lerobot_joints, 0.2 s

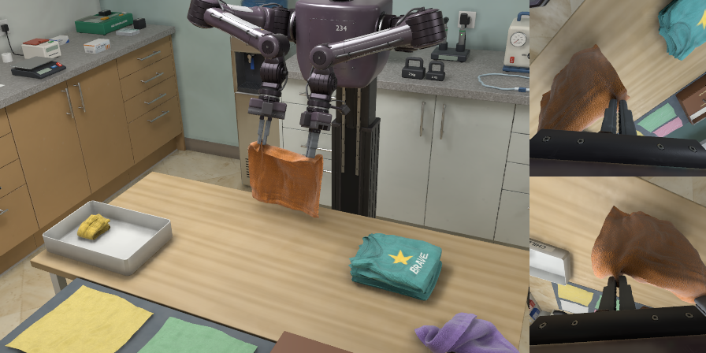R joints 112 29 -110 119 -72 -15 152, 485 -82 256, 45 0 -89, -39 90 -20, 4. L joints 110 27 -112 118 -71 -17 134, 483 76 241, 45 0 -89, 63 71 32, 3. Torso joints 820. Base. Camera 1857 704 985, -76 -44 -47, -47 88 -5
{"right_j1.pos": 111.6, "right_j2.pos": 29.2, "right_j3.pos": -109.9, "right_j4.pos": 118.7, "right_j5.pos": -72.1, "right_j6.pos": -14.9, "right_j7.pos": 152.2, "right_grip.pos": 4, "left_j1.pos": 110.4, "left_j2.pos": 27.2, "left_j3.pos": -111.5, "left_j4.pos": 117.9, "left_j5.pos": -70.7, "left_j6.pos": -16.5, "left_j7.pos": 134.0, "left_grip.pos": 3, "t1.pos": 819.7, "forward.pos": 0.0, "left.pos": 0.0, "turn_left.pos": 0.0}

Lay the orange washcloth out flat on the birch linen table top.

{"right_j1.pos": 110.1, "right_j2.pos": 28.6, "right_j3.pos": -110.5, "right_j4.pos": 114.6, "right_j5.pos": -70.8, "right_j6.pos": -14.6, "right_j7.pos": 149.1, "right_grip.pos": 4, "left_j1.pos": 109.1, "left_j2.pos": 26.5, "left_j3.pos": -112.0, "left_j4.pos": 114.1, "left_j5.pos": -69.6, "left_j6.pos": -16.3, "left_j7.pos": 130.8, "left_grip.pos": 4, "t1.pos": 819.7, "forward.pos": 0.0, "left.pos": 0.0, "turn_left.pos": 0.0}
